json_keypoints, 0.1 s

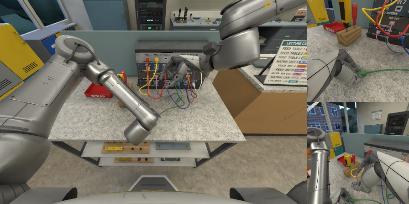R 469 -44 1163, -15 60 -78, 94 34 9, 20, tips 14 25 134, 17 76 135, 7 46 80, -11 44 71. L 458 27 879, 32 -49 -81, -71 -69 14, 1, tips 16 -38 135, 17 -64 136, 7 -47 80, -11 -43 71. Base. Head 0 48. Camera 134 -1 1412, 67 0 -74, 0 -100 0
{"right": {"points": [486.8, -116.3, 1257.3, 450.6, -50.5, 1161.6, 488.0, -37.0, 1165.1], "thumb": [14.4, 25.1, 134.1], "index": [16.5, 76.0, 135.2], "middle": [7.2, 46.4, 79.9], "ring": [-10.7, 43.7, 71.2]}, "left": {"points": [420.0, 85.9, 976.2, 450.8, 19.6, 880.4, 465.6, 34.0, 877.5], "thumb": [16.5, -38.3, 134.6], "index": [17.2, -64.2, 135.8], "middle": [6.5, -46.7, 80.4], "ring": [-10.7, -43.3, 71.3]}, "base": [0.0, 0.0, 0.000], "head": [0.001, 0.836]}

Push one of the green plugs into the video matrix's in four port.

{"right": {"points": [486.9, -116.4, 1257.4, 450.6, -50.7, 1161.6, 488.0, -37.2, 1165.0], "thumb": [14.2, 25.1, 134.1], "index": [16.6, 75.4, 135.1], "middle": [7.1, 46.6, 79.5]}, "left": {"points": [420.1, 85.8, 976.1, 451.3, 19.9, 880.2, 465.5, 33.7, 877.4], "thumb": [17.5, -51.3, 130.6], "index": [19.2, -52.2, 131.8], "middle": [6.6, -46.7, 77.4], "ring": [-10.7, -43.3, 68.3]}, "base": [0.0, -0.1, 0.000], "head": [0.001, 0.833]}
